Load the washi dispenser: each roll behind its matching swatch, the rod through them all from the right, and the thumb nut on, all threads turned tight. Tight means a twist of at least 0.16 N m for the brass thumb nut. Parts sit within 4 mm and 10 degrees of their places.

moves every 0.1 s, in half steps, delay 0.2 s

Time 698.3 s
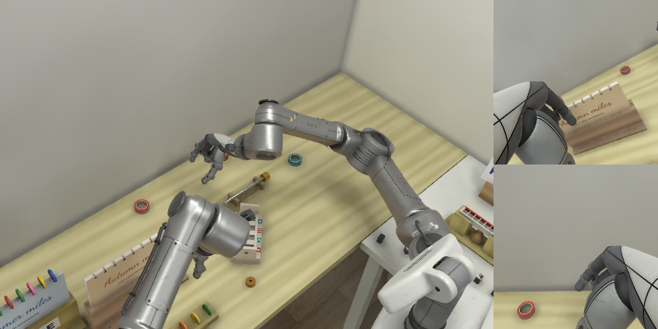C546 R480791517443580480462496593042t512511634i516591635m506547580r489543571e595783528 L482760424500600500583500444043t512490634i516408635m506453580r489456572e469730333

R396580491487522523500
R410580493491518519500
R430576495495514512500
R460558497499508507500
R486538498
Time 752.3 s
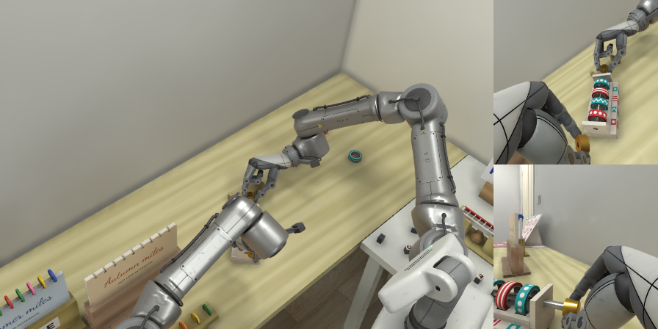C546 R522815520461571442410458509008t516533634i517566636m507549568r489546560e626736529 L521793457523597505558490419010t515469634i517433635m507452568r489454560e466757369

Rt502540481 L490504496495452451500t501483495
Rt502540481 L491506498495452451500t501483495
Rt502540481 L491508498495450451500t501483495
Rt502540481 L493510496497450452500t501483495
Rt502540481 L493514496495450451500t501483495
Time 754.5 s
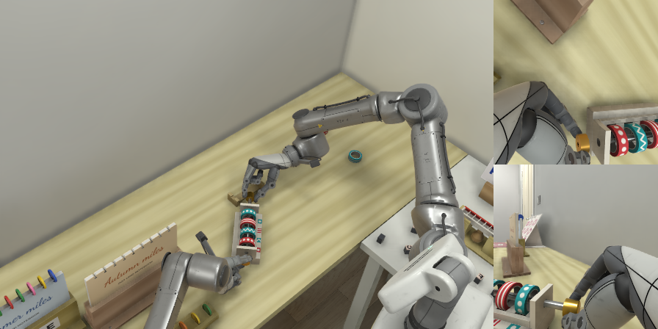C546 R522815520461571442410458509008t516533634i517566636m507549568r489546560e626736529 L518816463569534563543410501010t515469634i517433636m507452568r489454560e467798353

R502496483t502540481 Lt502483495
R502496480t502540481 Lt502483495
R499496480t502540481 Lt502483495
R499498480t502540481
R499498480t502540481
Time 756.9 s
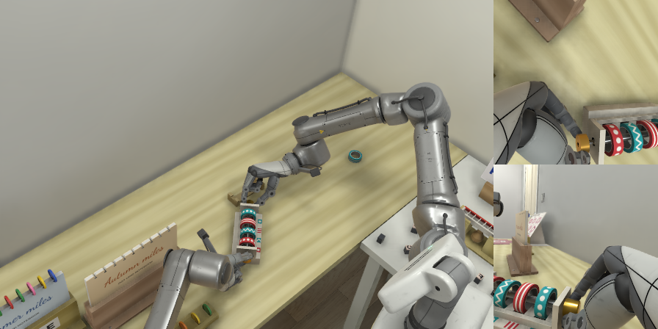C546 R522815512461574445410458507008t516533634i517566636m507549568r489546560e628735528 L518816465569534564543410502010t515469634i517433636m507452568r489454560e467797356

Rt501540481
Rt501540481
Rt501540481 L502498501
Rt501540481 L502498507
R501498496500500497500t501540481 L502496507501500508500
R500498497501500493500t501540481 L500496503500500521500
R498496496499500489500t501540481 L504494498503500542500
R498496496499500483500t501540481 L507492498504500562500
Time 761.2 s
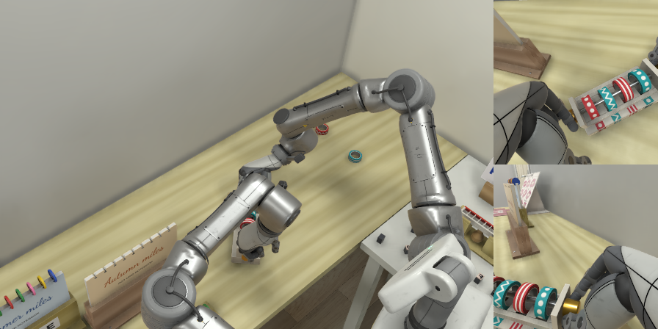C546 R521815512488582443401491508008t516533634i517565635m507549568r489546560e611718520 L527806468542590515591458498022t514475634i516421635m507453580r489456571e477750391

Rt500540481 L544544496
Rt500540481 L551526497i499491502
Rt500540481 L534492498500500500500i498487503
Rt500540481 L496466499i499491501
Rt500540481 L460458497i500499500
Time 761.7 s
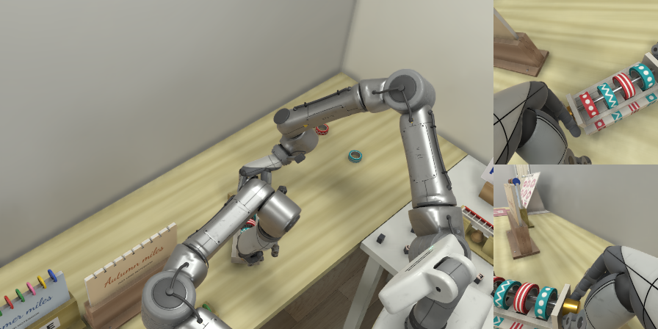C546 R522815512488581443401491508008t516533634i517566635m507549568r489546560e611718520 L532812468541590515591459498020t514475634i517425635m507453580r489456571e479752395

Rt500540481 L453480499i500502499
Rt500540481 L469514499i500503500
Rt500540481 L507536498
Rt500540481 L544544496
Rt500540481 L551526497i499491502
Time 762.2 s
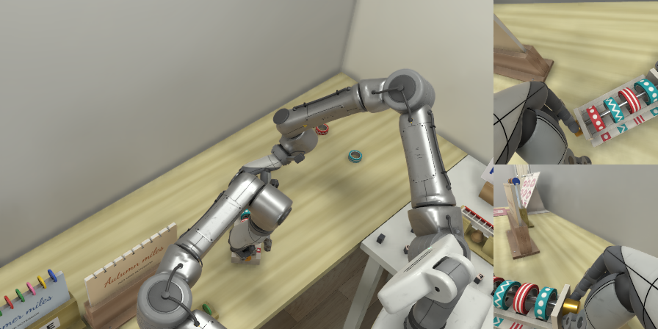C546 R521815512488582443401491508008t516533634i517565635m507549568r489546560e611718520 L525808468541590516591459498018t514475634i517429634m507453580r489456571e477752391

Rt500540481i509455472 L534492498i499487502
Rt500540481 L497466497i499491501
Rt500540481 L462458498i500499500
Rt500540481 L459468498i500502499
Rt500540481 L480486498i500503499
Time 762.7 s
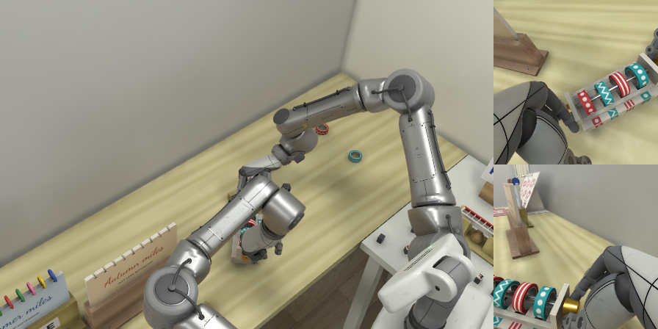C546 R522815512488581443401491508008t516533634i517565635m507549568r489546560e611718520 L531807468541590515591459498022t514475634i516420636m507453580r489456571e478750393

Rt500540481 Li500502500
Rt500540481
Rt500540481
Rt500540481 L495510496
Rt500540481 L490526496
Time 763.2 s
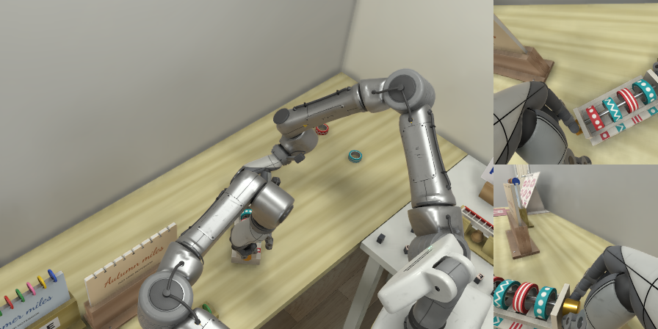C546 R522815512488582443401491508008t516533634i517565635m507549568r489546560e611718520 L526805468541590515591458498021t514475634i516423636m507453580r489456571e477749391

Rt500540481 L510538495
Rt500540481 L542544494
Rt500540481 L549526495i499491501e516524530
Rt500540481 L532492497i498487502
Rt500540481 L496464499i498491501
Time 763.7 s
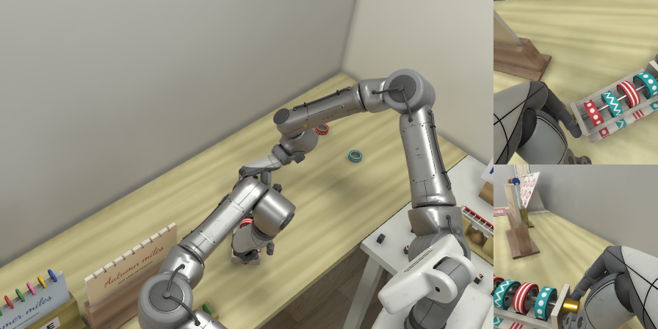C546 R522815512488582443401491508008t516533634i517565635m507549568r489546560e611718520 L531812468541590515591459498017t514475634i518431634m507453580r489456571e479754395

Rt500540481 L462456498i499498500
Rt500540481 L453480499i500502500
Rt500540481 L469514499
Rt500540481 L507536498
Rt500540481 L544544496
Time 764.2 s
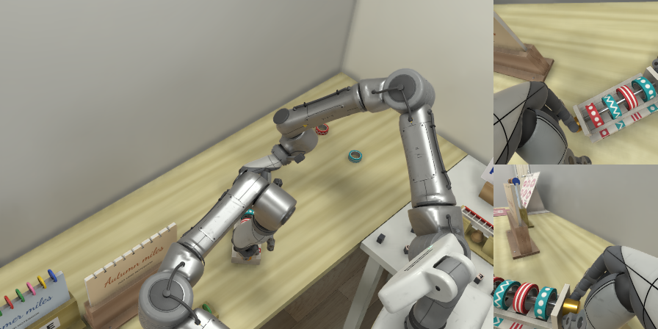C546 R521815512488582443401491508008t516533634i517565635m507549568r489546560e611718520 L525806468541590515591458498021t514475634i516423635m507453580r489456571e476752391

Rt500540481 L551526497i499491502
Rt500540481 L532492497i499487502
Rt500540481 L496466499i499491501
Rt500540481 L460458497i500499500
Rt500540481 L454480497i500502499
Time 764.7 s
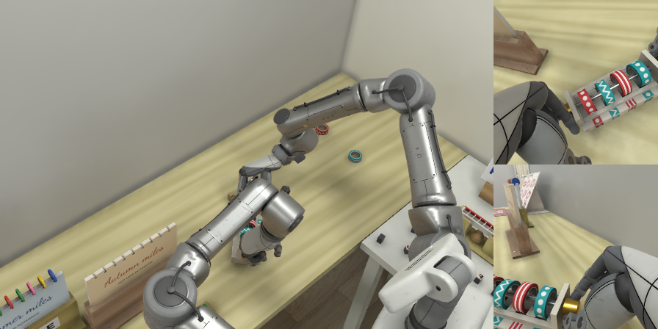C546 R522815512488581443401491508008t516533634i517565635m507549568r489546560e610718520 L533810468541590515591459498021t514475634i516422636m507453580r489456571e479752395

Rt500540481 L472514499i500503499
Rt500540481 L506536500i500502500
Rt500540481 L542544497
Rt500540481 L551526497i499491502
Rt499540481 L534492498i499487502
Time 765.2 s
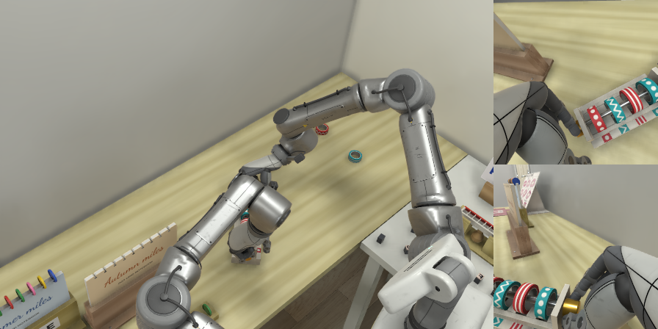C546 R522815512488582444401491508008t516533634i517565635m507549568r489546560e611718520 L527810468541590516591459498016t514475634i517432633m507453580r489456571e478753393

Rt499540481 L497464497i499491501
Rt499540481 L460456497i500498500
Rt499540481 L453482499i500502500
Rt499540481 L469514499
Rt499540481 L507536498
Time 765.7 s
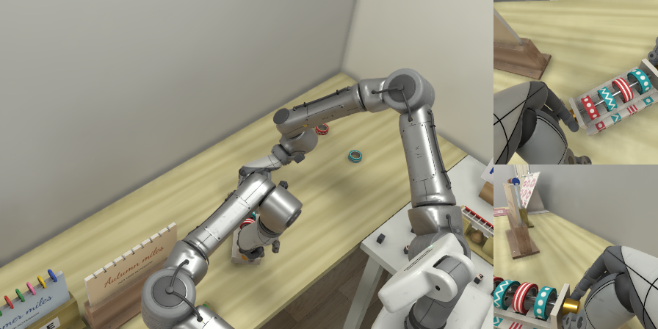C546 R522815512488582443401491508008t516533634i517565635m507549568r489546560e611718520 L527806468541590515591459498022t514475634i516421636m507453580r489456571e477751392

Rt499540481 L544544496
Rt499540481 L551526497i499491502
Rt499540481 L532492497i498487502
Rt499540481 L497464497i498491501
Rt499540481 L460458497i499498500
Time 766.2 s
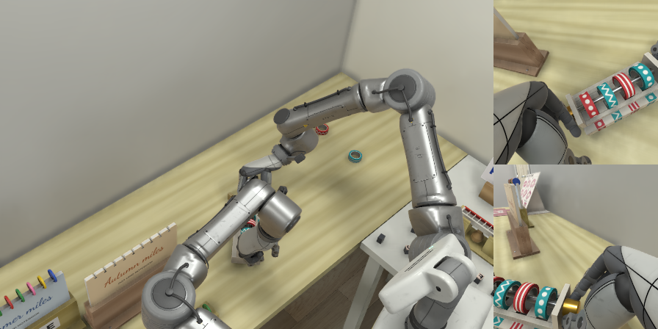C546 R522815512488581443401491508008t516533634i517565635m507549568r489546560e611718520 L532812468541590515591459498020t514475634i517425635m507453580r489456571e479753395

Rt499540481 L453482499i500502500
Rt499540481 L470514500
Rt499540481 L507536498
Rt499540481 L544544496
Rt499540481 L551526497i499490501
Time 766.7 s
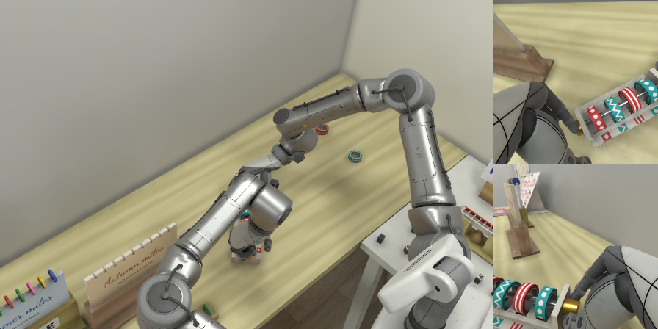C546 R522815512488582443401491508008t516533634i517565635m507549568r489546560e611718520 L525808468541590516591459498018t514475634i517429634m507453580r489456571e477752391

Rt499540481 L532492497i499487502
Rt499540481 L497464497i499491501
Rt499540481 L462456498i500499500
Rt499540481 L459470498i500503499
Rt499540481 L480486498
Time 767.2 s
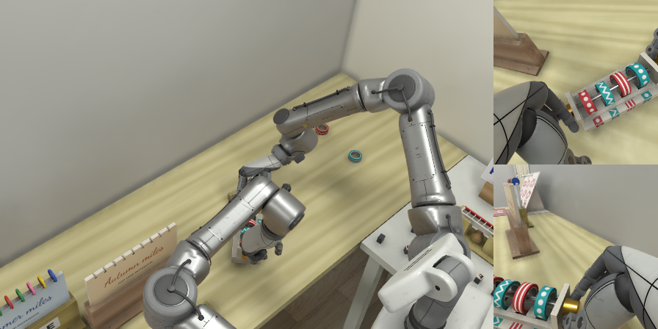C546 R521815512488582443401491508008t516533634i517565635m507549568r489546560e610718520 L531807468541590515591459498022t514475634i516420636m507453580r489456571e478750393

Rt499540481 Li500502500
Rt499540481
Rt499540481
Rt499540481 L496512499
Rt499540481 L490528499
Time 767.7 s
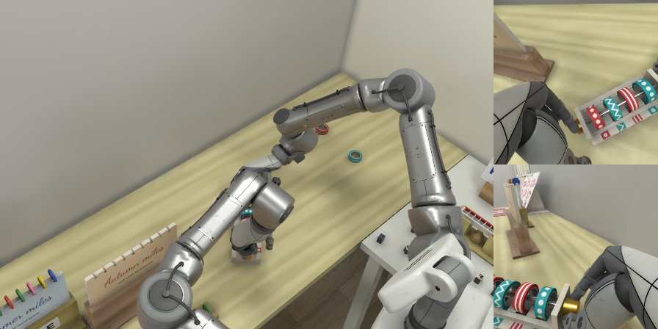C546 R522815512488582443401491508008t516533634i517565635m507549568r489546560e611718520 L526805468541590515591458498021t514475634i516423635m507453580r489456571e477750391

Rt499540481 L510538498500498500500
Rt499540481 L542542494
Rt499540481 L549524495i499491502
Rt499540481 L532492497i498487502
Rt499540481 L497466497i499490501
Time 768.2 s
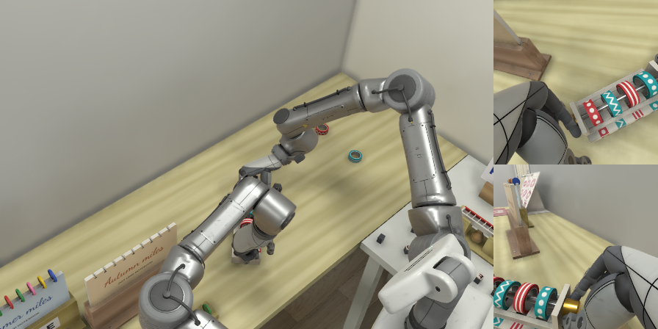C546 R522815512488582443401491508008t516533634i517566635m507549568r489546560e611718520 L531812468541590516591459498017t514475634i517431634m507453580r489456571e479753395

Rt499540481 L460458497i500498500
Rt499540481 L453480499i500502500
Rt499540481 L469514499
Rt499540481 L507536498i500503500e499534507
Rt499540481 L544544496e513534527
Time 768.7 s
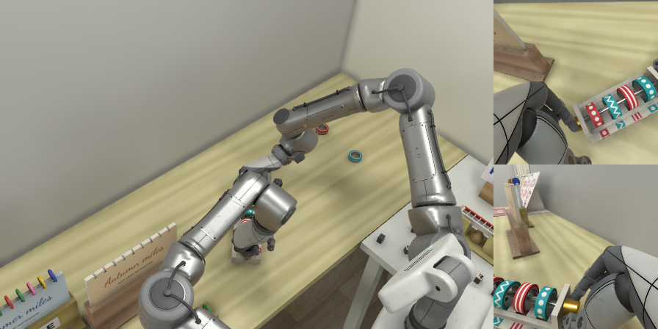C546 R521815512488582443401491508008t516533634i517565635m507549568r489546560e611718520 L526807468541590516591458499021t514475634i516422635m507453580r489456571e477751391

Rt499540481 L552526495i499492501
Rt499540481 L535492496i498488502
Rt499540481 L497468497i499491501
Rt499540481 L459458498i500498500
Rt499540481 L453480499i500502500
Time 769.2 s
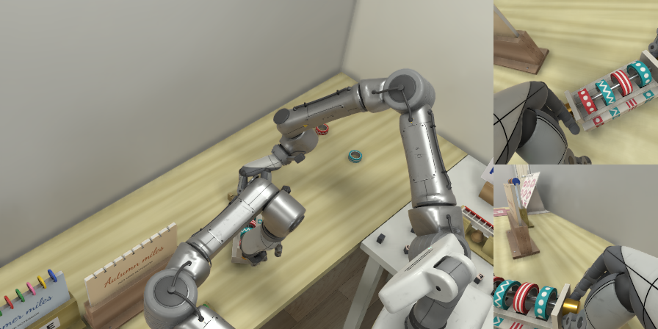C546 R522815512488581443401491508008t516533634i517565635m507549568r489546560e610718520 L533810468541590515591459499021t514475634i516422636m507453580r489456571e479752395

Rt499540481 L469514499
Rt499540481 L507536498i500502500
Rt499540481 L544544496
Rt499540481 L552528495i499491501
Rt499540481 L538494496i499488502
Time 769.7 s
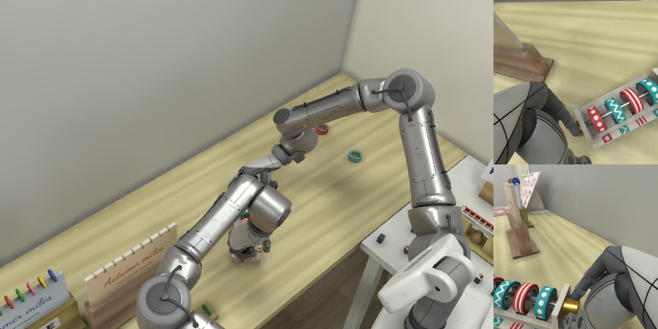C546 R522815512488582444401491508008t516533634i517565635m507549568r489546560e611718520 L527810468541590516591459499016t514475634i517432634m507453580r489456571e478754393

Rt499540481 L498468499i499491501
Rt499540481 L459458498i499498500
Rt499540481 L453482499i500502500
Rt499540481 L469514499i500503500
Rt499540481 L507536498
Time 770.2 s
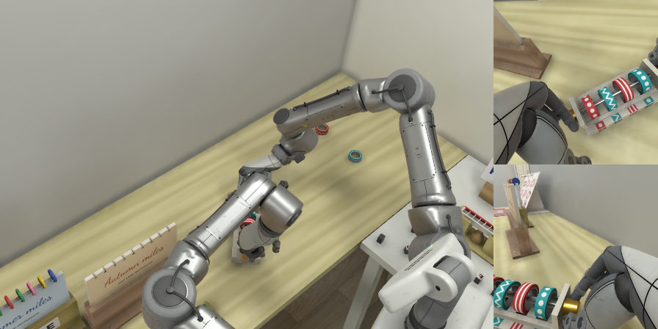C546 R522815512488582443401491508008t516533634i517565635m507549568r489546560e611718520 L527806468541590516591459499022t514475634i516421635m507453580r489456571e477751392

Rt499540481 L544544496
Rt499540481 L552526495i499491501
Rt499540481 L535492496i498488502
Rt499540481 L497468497i499491501
Rt499540481 L459458498i500499500
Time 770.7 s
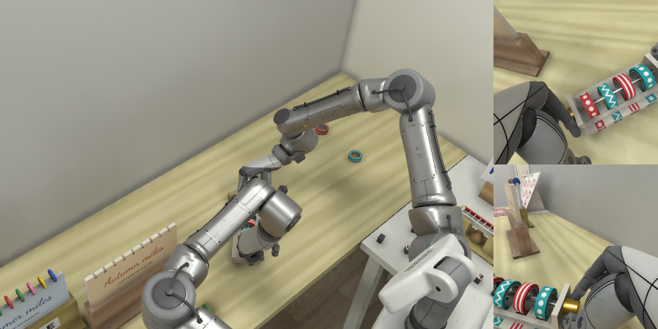C546 R522815512488581443401491508008t516533634i517565635m507549568r489546560e611718520 L533811468540590516591459499020t514475634i517425635m507453580r489456571e479753396

Rt499540481 L446470498502500494500i500502500
Rt499540481 L453486499506496490500
Rt499540481 L459504498509494484500i500502500
Rt499540481 L463514497509494484500
Rt499540481 L471526496509494484500
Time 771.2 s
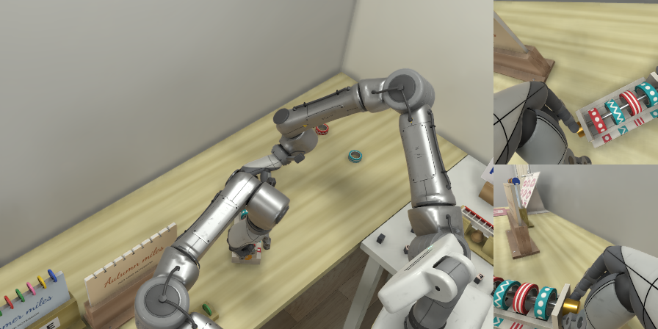C546 R521815512488582443401491508008t516533634i517565635m507549568r489546560e611718520 L523805468545587519589454499021t514475634i516422636m507453580r489456571e474754386

Rt499540481 L481532497510492482500
Rt499540481 L493534496510492482500
Rt499540481 L504534495509494484500
Rt499540481 L507524495508496488500
Rt499540481
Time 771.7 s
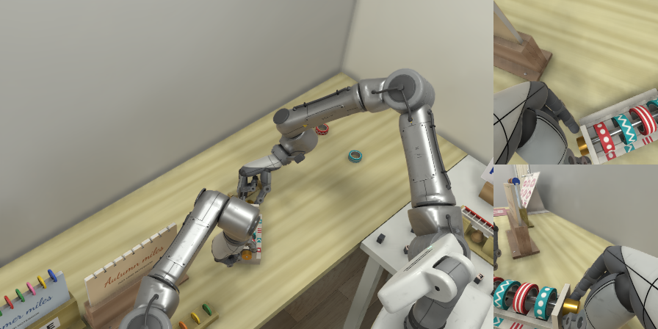C546 R522815512488582443401491508008t516533634i517565635m507549568r489546560e611718520 L518812468557577529580440500021t514475634i516423636m507453580r489456571e469766378

Rt499540481
Rt499540481
Rt499540481 Li500501500
Rt499540481 L501498498t501497500i500505500
Rt499540481 L501496498t501493500i500508500
Rt499540481 Lt501491500i500510500
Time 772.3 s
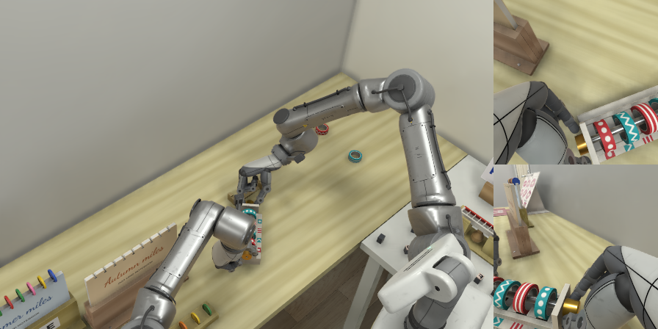C546 R522815512488582443401491508008t516533634i517565635m507549568r489546560e611718520 L519814468560574532578437499020t514474634i516424636m507453580r489456571e468768377

Rt499540481 L501500496t502490501i501511500
Rt499540481 Lt501494500i500503499
Rt499540481 L501500498t501483494i503519493m500500498r500500498
Rt499540481 Lt503467485i506533484m500500496r500500497
Rt499540481 Lt505459479i508541478r500500497
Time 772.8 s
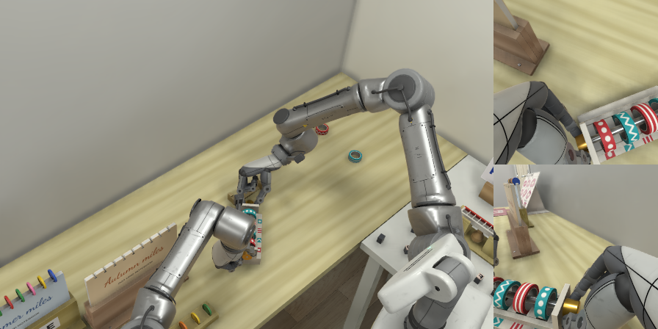C546 R522815512488582443401491508008t516533634i517565635m507549568r489546560e611718520 L519814468560574532578437499010t515468635i516432636m507453580r489456571e468767377

Rt499540481 Lt505459480m500500497r500500497
Rt499540481 Lt505458479i508542477m500500497r500500497
Rt499540481 Lt505460480i508541477m500500497r500500497
Rt499540481 L503498497500500506500t505461482i508540479m500500497r500500497
Rt499540481 L503496497501500517500t504462482i507539480m500500497r500499497
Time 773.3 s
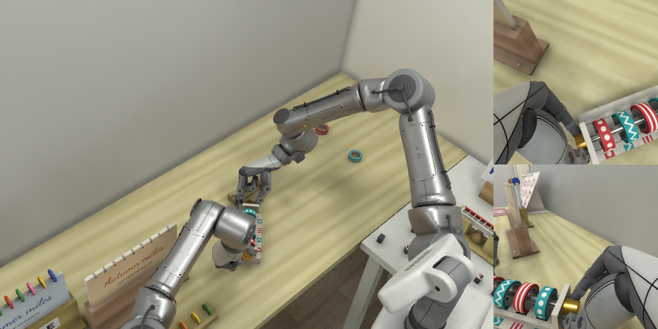C546 R522815512488582443401491508008t516533634i517565635m507549568r489546560e611718520 L519814468560574531578437500008t516466634i517432635m507453574r489456566e468767377

Rt499540481 L505496497502500525500t504463483m500500497r500499497
Rt499540481 L507496498502500528500t504463483i507538481m500500497r500499497
Rt499540481 L507496498502500531500t504464483m500500497r500499498
Rt499540481 L507496498501500533500t504464484m500499498
Rt499540481 L507496498501498533500t504465484i507538481m500499498r500498499
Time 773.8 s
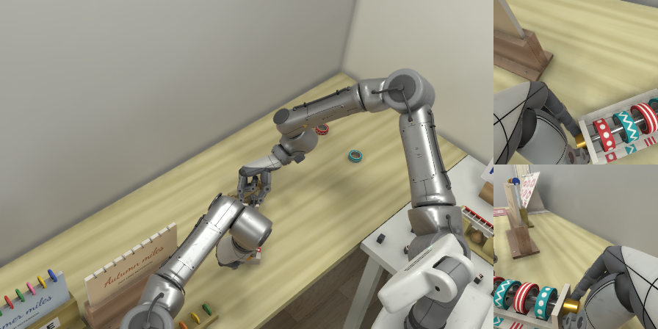C546 R522815512488582443401491508008t516533634i517565635m507549568r489546560e611718520 L519814468542585533590456499008t516466634i517432636m507453569r489455561e471759382

Rt499540481 L508498497502500534500t504465484
Rt499540481 L508498497502500534500t504465484
Rt499540481 L507498498501500533500t504465485
Rt499540481 L507498498501500533500t504466485
Rt499540481 L508498497501500533500t504466485
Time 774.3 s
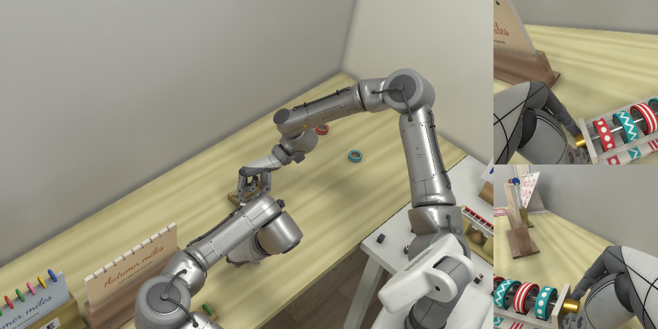C546 R522815512488582443401491508008t516533634i517565635m507549568r489546560e611718520 L520814468515593534599484499008t516466633i516432636m507452567r489453560e477750392

Rt499540481 L508500497501500533500t504466485
Rt499540481 L508500497502500534500t504466485e547462547
Rt499540481 L505500497503498524500t503467485e539462534
Rt499540481 Lt503467485
Rt499540481 Lt503467486
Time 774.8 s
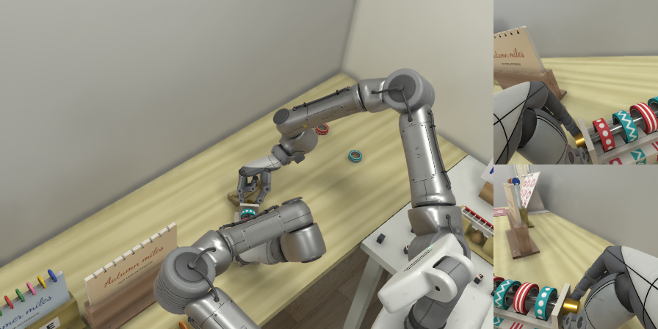C546 R522815512488582443401491508008t516533634i517565635m507549568r489546560e611718520 L520814468490593535599511499008t516465633i516431636m507452567r489453560e487741403

Rt499540481 L498498499499500502500t503468486
Rt499540481 Lt503468486
Rt499540481 Lt502471488i507536484
Rt499540481 Lt501486496i503517495
Rt499540481 Lt500501500i500500499e507488504
Rt499540481 Li500500499
